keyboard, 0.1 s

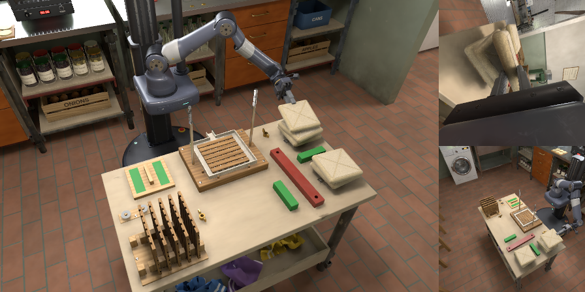R 352 923 1226, 31 25 -92, 9 -97 -23, 24. Base. Camera 1055, 1 70 71, 100 -1 0

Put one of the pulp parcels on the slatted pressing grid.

> x24
